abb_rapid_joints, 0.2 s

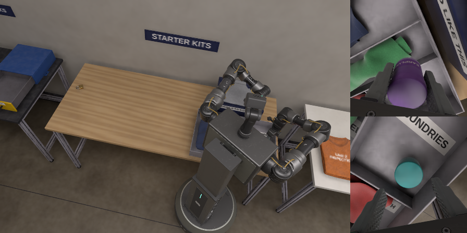R joints 96 6 -112 99 -68 3 -83, 478 -58 110, 0 0 -100, 100 -9 0, 68. L joints 104 19 -111 112 -69 6 86, 471 139 166, 0 0 -100, 100 -9 0, 45. Torso joints 768. Base. Camera -744 -240 1681, 42 40 -81, 74 -67 5
T_ROB_R: MoveAbsJ [96.1,6.4,-112.2,99.5,-68.1,2.7,-82.7], vmax, fine, tool0;
T_ROB_R: g_MoveTo 67.8;
T_ROB_L: MoveAbsJ [103.8,19.3,-111.5,112.3,-69.4,5.7,86.4], vmax, fine, tool0;
T_ROB_L: g_MoveTo 44.6;
Set_torso [767.9];
Set_base [0.0,0.0,0.0];

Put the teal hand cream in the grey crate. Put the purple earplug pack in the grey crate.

T_ROB_R: MoveAbsJ [99.6,11.1,-110.6,105.6,-69.6,4.2,-81.5], vmax, fine, tool0;
T_ROB_L: MoveAbsJ [103.3,17.1,-111.2,109.4,-69.5,6.3,85.9], vmax, fine, tool0;
T_ROB_L: g_MoveTo 40.1;
